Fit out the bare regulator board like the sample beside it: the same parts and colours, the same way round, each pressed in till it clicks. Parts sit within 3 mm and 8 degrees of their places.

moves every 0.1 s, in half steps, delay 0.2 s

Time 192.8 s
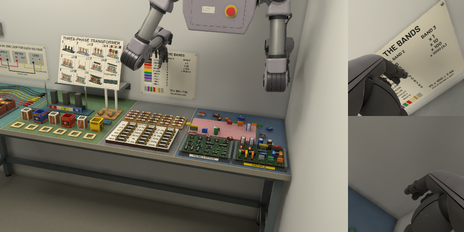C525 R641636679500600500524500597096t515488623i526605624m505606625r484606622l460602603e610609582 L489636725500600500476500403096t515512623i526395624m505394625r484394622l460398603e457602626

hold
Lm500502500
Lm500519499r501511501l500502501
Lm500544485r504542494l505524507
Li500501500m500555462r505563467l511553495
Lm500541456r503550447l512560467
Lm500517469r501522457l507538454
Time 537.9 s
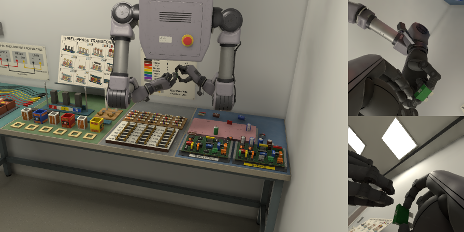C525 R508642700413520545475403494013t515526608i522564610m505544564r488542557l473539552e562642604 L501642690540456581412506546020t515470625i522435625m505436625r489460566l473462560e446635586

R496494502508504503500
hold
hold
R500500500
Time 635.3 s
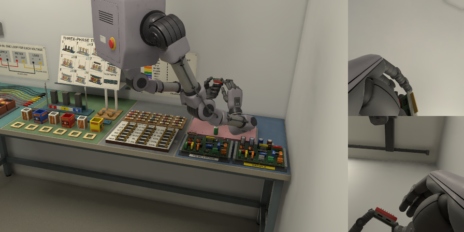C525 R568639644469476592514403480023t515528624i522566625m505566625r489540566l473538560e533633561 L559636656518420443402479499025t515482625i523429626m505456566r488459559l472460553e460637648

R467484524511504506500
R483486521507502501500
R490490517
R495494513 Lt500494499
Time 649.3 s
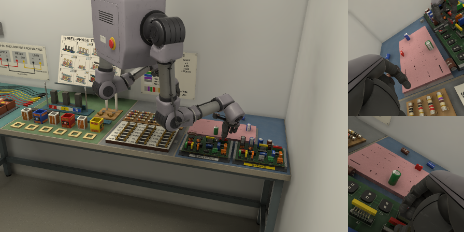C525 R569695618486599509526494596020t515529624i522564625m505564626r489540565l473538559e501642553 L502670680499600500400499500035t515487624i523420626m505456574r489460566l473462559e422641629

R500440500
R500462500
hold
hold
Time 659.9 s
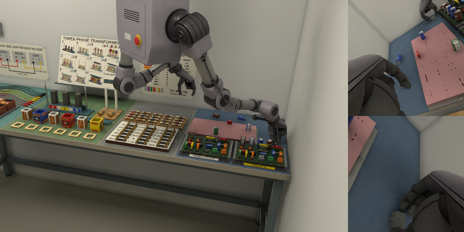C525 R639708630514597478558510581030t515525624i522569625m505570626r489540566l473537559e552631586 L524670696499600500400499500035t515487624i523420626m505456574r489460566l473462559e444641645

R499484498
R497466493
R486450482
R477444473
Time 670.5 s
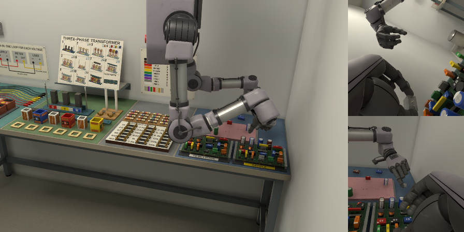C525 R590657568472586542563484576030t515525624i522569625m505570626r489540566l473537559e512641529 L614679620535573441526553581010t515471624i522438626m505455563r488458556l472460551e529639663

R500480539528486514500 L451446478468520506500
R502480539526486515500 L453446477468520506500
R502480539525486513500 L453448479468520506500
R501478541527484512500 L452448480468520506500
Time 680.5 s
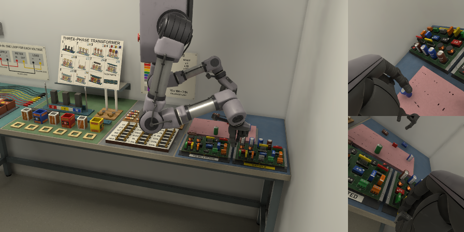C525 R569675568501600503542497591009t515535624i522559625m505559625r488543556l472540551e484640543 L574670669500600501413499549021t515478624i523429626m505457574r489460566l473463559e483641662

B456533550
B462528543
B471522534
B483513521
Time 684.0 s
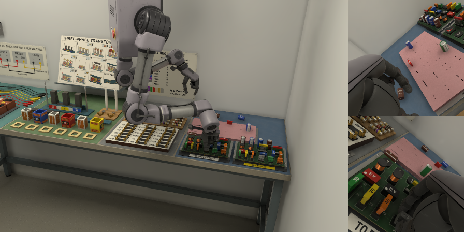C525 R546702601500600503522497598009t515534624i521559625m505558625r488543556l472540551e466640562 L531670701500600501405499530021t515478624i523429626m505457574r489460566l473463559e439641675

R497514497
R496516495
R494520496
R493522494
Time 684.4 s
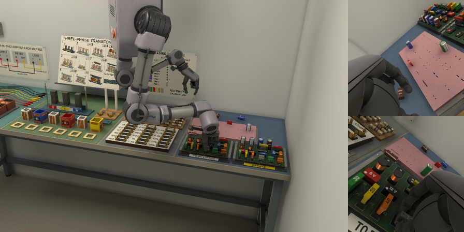C525 R546703601501600503522496598009t515534624i521558625m505558624r488543556l472540551e466640561 L531670701500600501405499530021t515478624i523429626m505457574r489460566l473463559e439641675

R493524494t507543474i498477489m500479488
R490528493
R488528492
R488530492
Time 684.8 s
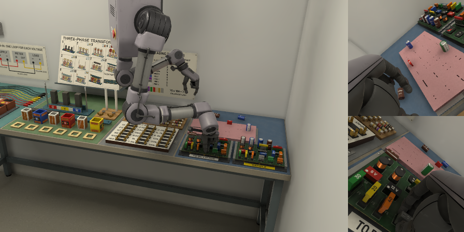C525 R546704601501600504522496598009t514534624i521558625m505558624r488543556l472540551e466640561 L531670701500600501405499530021t515478624i523429626m505457574r489460566l473463559e439641675

R488530492
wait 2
R490522493
R494514496
R497508497
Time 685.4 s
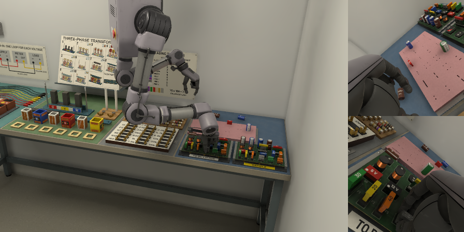C525 R546704601502600504522496597009t515535623i521559625m505559624r488543556l472540551e466639561 L531670701500600501405500530021t515478624i523429626m505457574r489460566l473463559e439641675

R499502498t505533485i499482493m500483492
R500502500t501512496i499494498m500494497
Rt500500499i500500499m500500499
Rt500500499i500501500
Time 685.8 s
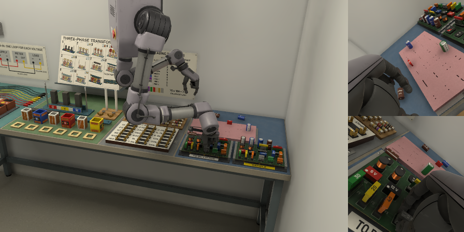C525 R546704601501600503522497598010t515534623i522559625m505559625r488543556l472540551e466640562 L531670701500600501405499530021t515478624i523429626m505457574r489460566l473463559e439641675

Rt500500499m500501500
Rt500500499i500501500
Rt500498500i500502500m500502500
Rt500494501i501506500m500506500r500499503l500499502
Rt500494502m500507500r500499505l501498505
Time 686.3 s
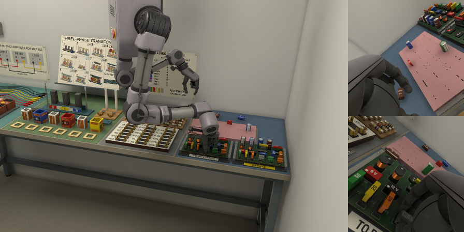C525 R546704601500600503522497598014t515532622i522561625m505561625r488543556l472540551e467640562 L531670701500600501405499530021t515478624i523429626m505457574r489460566l473463559e439641675

Rt500496502m500504501r500499505l501498506
R502498499i500501500r500499506l500499505
R500492500r500499505l500500504
R500484500r500499504l500500502
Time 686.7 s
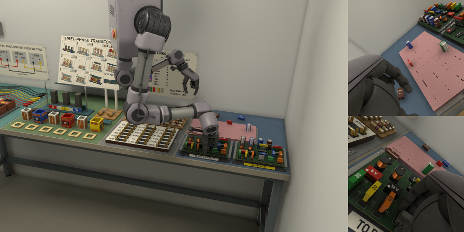C525 R546704601500600503522497598026t514526624i522567625m505567625r488542560l473538555e467640562 L531670701500600501405499530021t515478624i523429626m505457574r489460566l473463559e439641675

R500470500r500499502
R500458500
R500444500
R500432500l500500501
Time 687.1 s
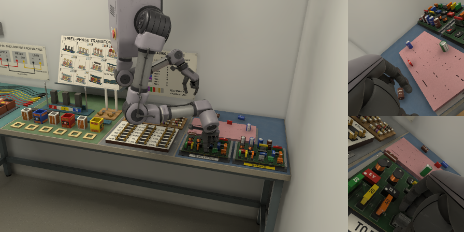C525 R546700601501600503522497598026t514526625i522567625m505567625r489540565l473538559e466640561 L531670701500600501405499530021t515478624i523429626m505457574r489460566l473463559e439641675

R500428500
R500432500
R500458500
hold
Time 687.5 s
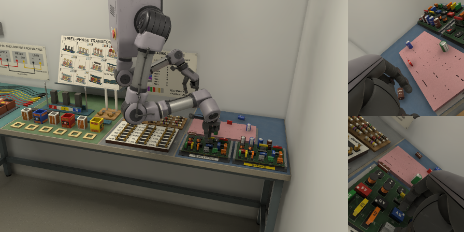C525 R546689601501600503522497598026t514526625i522567625m505567625r489540566l473538559e465639560 L531670701500600501405499530021t515478624i523429626m505457574r489460566l473463559e439641675

hold
hold
hold
hold
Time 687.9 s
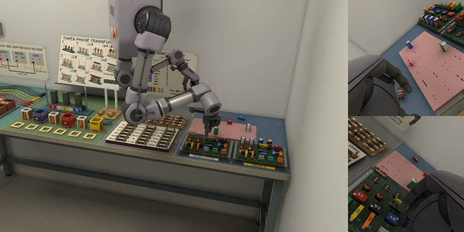C525 R546681601500600503522497598026t514526625i522567625m505567625r489540566l473538560e465639560 L531670701500600501405499530021t515478624i523429626m505457574r489460566l473463559e439641675

R503500501
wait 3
B500499500
B500490500
B500475500
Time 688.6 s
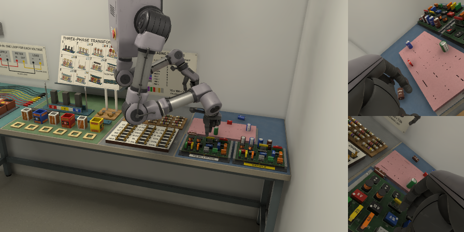C525 R547681601500600503522497598026t514526625i522567625m505567625r489540566l473538560e466639560 L531670701500600501405499530021t515478624i523429626m505457574r489460566l473463559e439641675

R501500493 B499461500
B499452501
B498451501
B498456501
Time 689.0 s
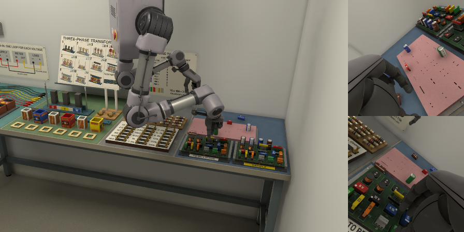C525 R549681593500600503522497598026t514526625i522567625m505567625r489540566l473538560e468639551 L533670692500600501405500530021t515478624i523429626m505457574r489460566l473463559e442641667

B499470500
B500487500
hold
hold
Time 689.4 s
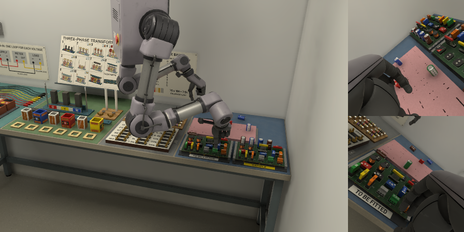C525 R554681574500600503521497598026t514526625i522567625m505567625r489540566l473538560e473639534 L538670673500600501404500529021t515478624i523429626m505457574r489460566l473463559e447641649

hold
hold
hold
R500500500
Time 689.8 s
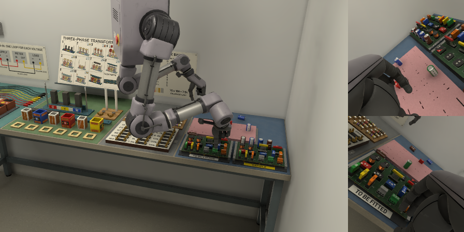C525 R554681575500600503522497598026t514526625i522567625m505567625r489540566l473538560e474639533 L538670674500600501404499529021t515478624i523429626m505457574r489460566l473463559e447641649

hold
hold
hold
L495530485486494504500t500501500i500499500
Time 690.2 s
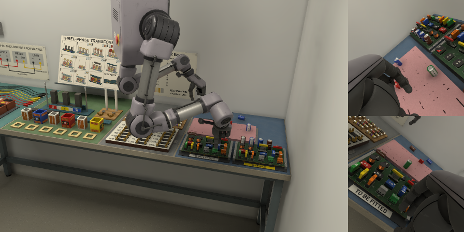C525 R554681575500600503522497598026t514526625i522567625m505567625r489540566l473538560e474639533 L538670674500600501404499529021t515478624i523429626m505457574r489460566l473463559e447641649

L488560468472490510500t500505500i501495500
L485574461466488513500t500508500i501492500
L487572462466488511500t500510500i501491500
L487574462466488511500
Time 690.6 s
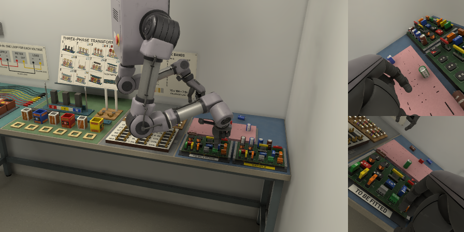C525 R554681575500600503522497598026t514526625i522567625m505567625r489540566l473538560e474639533 L536678669495599488403498525025t515481624i523426626m505457574r489460566l473463559e445641649

L485574463466488511500
L485572463466488511500
L486570465467488510500
L492542477481492506500
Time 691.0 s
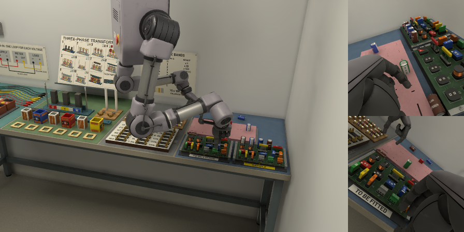C525 R554681575500600503522497598026t514526625i522567625m505567625r489540566l473538560e474639533 L534692661489593465402495518037t515489624i524419626m505457574r489460566l473463559e442641651

L497514493
hold
L500500500500500500500
L501502497
L508514483496500502500
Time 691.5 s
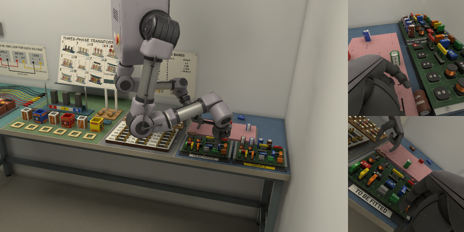C525 R554681575500600503522497598026t514526625i522567625m505567625r489540566l473538560e474639533 L532701656487586451401492513037t515489624i524418626m505457574r489460566l473463559e443641652

L513526470494500501500
L511530471
L504526480498500501500
L500522491
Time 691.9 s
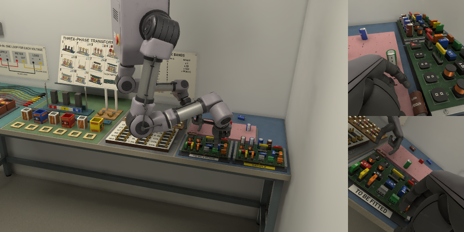C525 R554681575500600503522497598026t514526625i522567625m505567625r489540566l473538560e474639533 L533704652486585449401492513037t515489624i524418626m505457574r489460566l473463559e445641650

L500516496
L499508498
hold
hold
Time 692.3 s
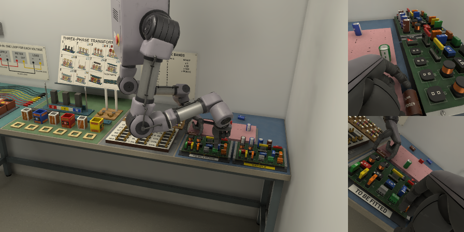C525 R554681575500600503522497598026t514526625i522567625m505567625r489540566l473538560e474639533 L534709649486584448401492514037t515489624i524418626m505457574r489460566l473463559e447641648

L500500500t500497500i500501500
Lt500494500i500505500
hold
Lt500496500i500505500
Lt500497500i500506500
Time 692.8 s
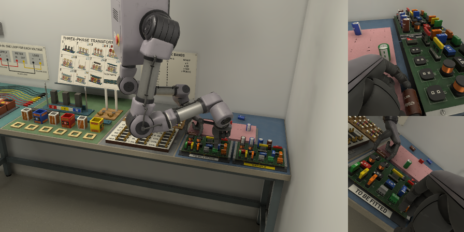C525 R554681575500600503522497598026t514526625i522567625m505567625r489540566l473538560e474639533 L533709649486584448401492514034t515487624i523420626m505457574r489460566l473463559e447641647

Lt500497500i500506500
Lt500497500i500506500
Lt500499500i500503499
Lt500494499i499507498m500500499r500500499l500500499
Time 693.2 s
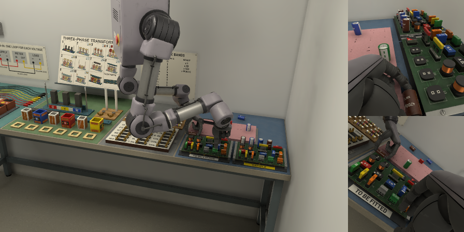C525 R554681575500600503522497598026t514526625i522567625m505567625r489540566l473538560e474639533 L533709649486584448401492514026t515483624i523427626m505457574r489460566l473463559e447641647

Lt501488498i499511497m500500497r500500497l500500497
Lt501486498i499512498
Lt501486498i499512498m500500497r500500497l500500497
Li499512497m500500497r500500497l500500498
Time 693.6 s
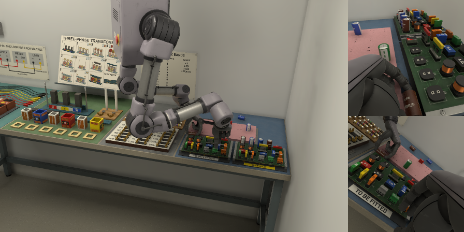C525 R554681575500600503522497598026t514526625i522567625m505567625r489540566l473538560e474639533 L533709649486584448401492514024t515482624i523429625m505457573r489460565l473463558e447641647

Lm500500497l500500498
Li499512497m500500497r500500497l500500498
L501498502
L502484504m500500497r500499497l500499498
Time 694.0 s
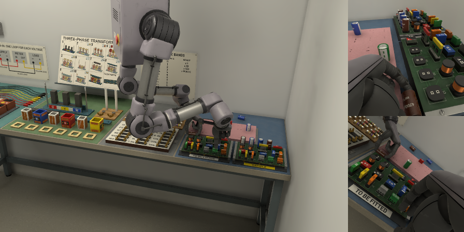C525 R554681574500600503522497598026t514526625i522567625m505567625r489540566l473538560e474639533 L533709649486584448401492514023t514481624i523430625m505457569r489460561l473463555e447641647

L504470509
L517462532502500499500t502487498m500500497r500499498
L530464552504500500500t502489498i499509498r500499498l500499499
L539472562504500500500t502491499i499507499m500499498
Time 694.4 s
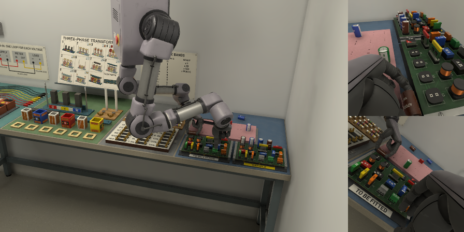C525 R554681574500600503522497598026t514526625i522567625m505567625r489540566l473538560e474639533 L534706649486584448401492514022t514481624i522431625m505457566r488459558l473462553e447641647

L537484558504500500500r500499499l500499499
L522504540m500499499l500499499
L511520519r500499500l500499499
L504526505t501496499i499505499l500499500
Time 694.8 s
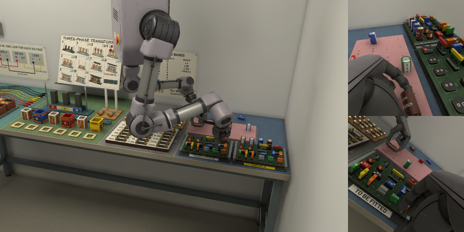C525 R554681575500600503522497598026t514526625i522567625m505567625r489540566l473538560e474639533 L541700661486586451401491514023t515480624i523430626m505456563r488458556l472461552e452642657

L501520502m500500502r500500501l500500501
L500510500r500501502l500501502
hold
hold
